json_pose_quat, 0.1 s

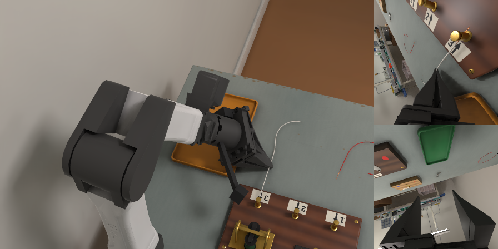R 296 -312 928, 74 12 -66, -5 99 13, 75. L 347 149 818, 38 -64 -67, -23 63 -74, 1. Camera -129 82 1669, 50 24 -83, 34 -94 -7
{"right": {"position": [0.296, -0.312, 0.928], "rotation": [0.405, 0.005, 0.912, 0.067], "gripper": 0.075}, "left": {"position": [0.347, 0.149, 0.818], "rotation": [0.133, -0.184, 0.894, -0.387], "gripper": 0.001}}

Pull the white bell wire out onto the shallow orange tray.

{"left": {"position": [0.350, 0.149, 0.817], "rotation": [0.132, -0.185, 0.894, -0.386], "gripper": 0.000}}
